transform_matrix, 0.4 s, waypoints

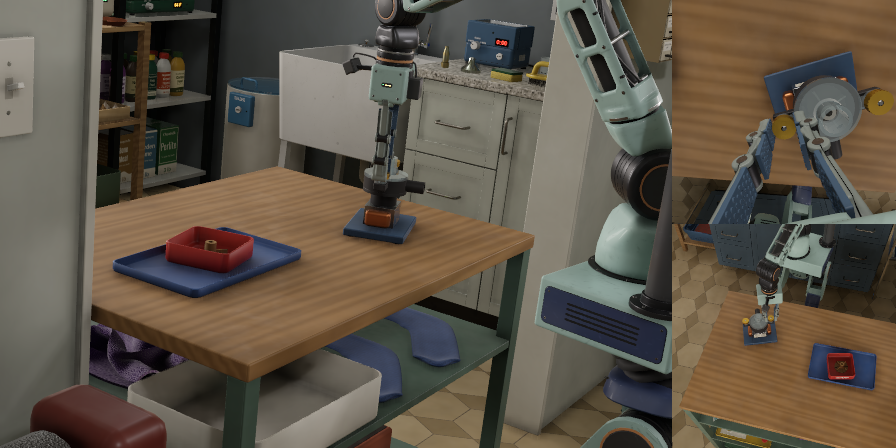R 505 64 1012, 0 0 -100, 48 -88 0, 26. Base. Camera -704 1561 1469, 63 -72 -28, -73 -67 10
matrix: 0.875 0.484 0.004 0.505 0.484 -0.875 0.000 0.064 0.004 0.002 -1.000 1.012; gripper: 0.026
base: 0.000 0.000 0.000

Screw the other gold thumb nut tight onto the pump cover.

matrix: 0.875 0.484 0.004 0.505 0.484 -0.875 0.000 0.064 0.004 0.002 -1.000 1.014; gripper: 0.041
